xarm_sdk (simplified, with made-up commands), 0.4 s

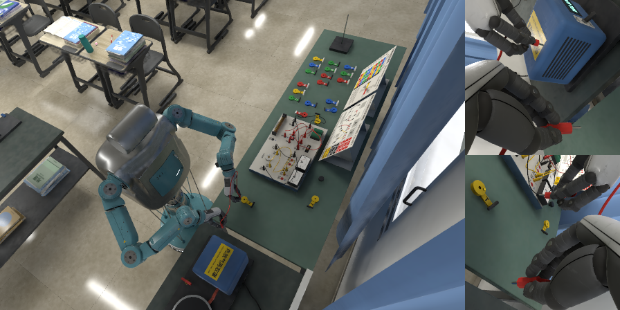R 498 -82 247, 44 -11 -89, 26 97 0, 5, tips 16 35 124, 24 54 125, 7 56 126. L 499 81 248, 44 12 -89, -26 97 0, 4, tips 16 -35 125, 24 -52 126, 7 -56 126. Base. Camera 931 -377 1607, -36 41 -84, 85 51 -12
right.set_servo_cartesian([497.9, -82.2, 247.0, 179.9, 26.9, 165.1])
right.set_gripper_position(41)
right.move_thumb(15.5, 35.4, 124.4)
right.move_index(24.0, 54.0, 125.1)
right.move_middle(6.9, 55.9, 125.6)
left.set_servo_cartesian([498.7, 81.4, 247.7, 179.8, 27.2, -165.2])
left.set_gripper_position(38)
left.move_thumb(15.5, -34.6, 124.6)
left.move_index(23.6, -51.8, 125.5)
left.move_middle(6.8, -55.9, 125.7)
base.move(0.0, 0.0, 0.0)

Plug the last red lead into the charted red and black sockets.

right.set_servo_cartesian([498.0, -80.8, 247.4, 179.9, 26.9, 165.2])
right.set_gripper_position(0)
right.move_thumb(15.8, 45.9, 121.2)
right.move_index(22.8, 49.7, 123.4)
right.move_middle(5.6, 49.3, 122.5)
left.set_servo_cartesian([498.7, 82.8, 247.6, 179.9, 27.2, -165.2])
left.set_gripper_position(0)
left.move_thumb(15.6, -42.9, 122.4)
left.move_index(22.7, -48.4, 123.9)
left.move_middle(6.1, -50.5, 122.9)
base.move(-1.2, 50.8, 0.1)
